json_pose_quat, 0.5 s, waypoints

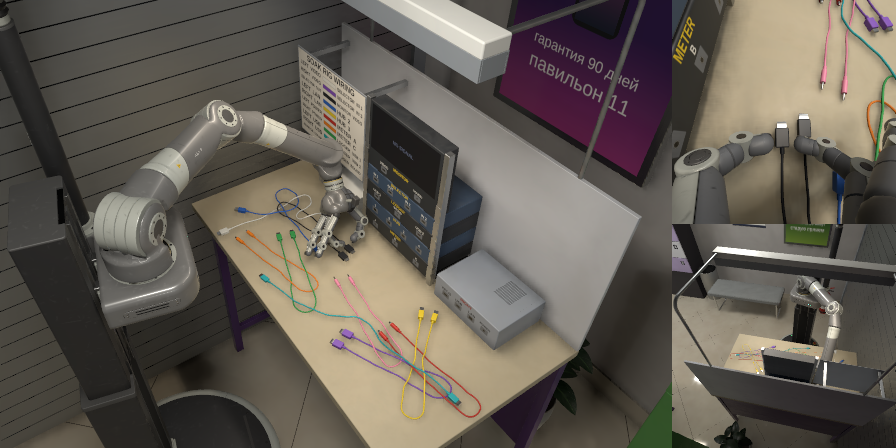R 631 217 25, 4 -56 -83, -96 -25 12, 24, tips 0 -25 158, 30 125 157, 0 22 160, -30 125 156. Camera 146 -994 1338, 25 68 -69, 94 -35 0
{"arm": {"position": [0.631, 0.217, 0.025], "rotation": [0.221, 0.767, -0.572, 0.191], "gripper": 0.024, "thumb": [0.000, -0.025, 0.158], "index": [0.030, 0.125, 0.157], "middle": [0.000, 0.022, 0.160], "ring": [-0.030, 0.125, 0.156]}}

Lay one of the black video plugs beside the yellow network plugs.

{"arm": {"position": [0.631, 0.217, 0.007], "rotation": [0.220, 0.767, -0.571, 0.191], "index": [0.030, 0.124, 0.156]}}
